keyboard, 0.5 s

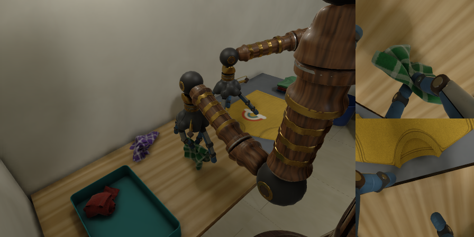R 195 654 991, -1 100 1, -37 0 -93, 90, tips 0 -55 179, 146 0 158, 0 55 179, -145 0 158. L 16 635 730, -1 100 3, -79 1 -62, 0, tips 0 6 180, 116 0 177, 1 -13 180, -115 0 177. Base. Camera 778, -4 57 82, 100 8 0

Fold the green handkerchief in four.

L> a5 r10 s9 i1
